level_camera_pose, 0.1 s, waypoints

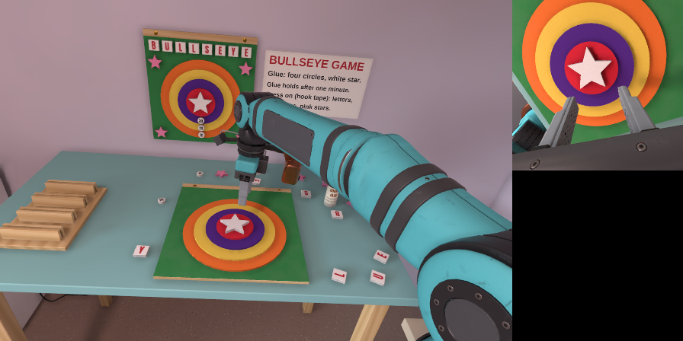R 8 469 655, -5 100 -5, 17 5 98, 52. Camera 600, 4 52 86, 100 -8 0
R502617414495600495517505598052

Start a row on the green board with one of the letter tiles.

R517607417487599491453502588052
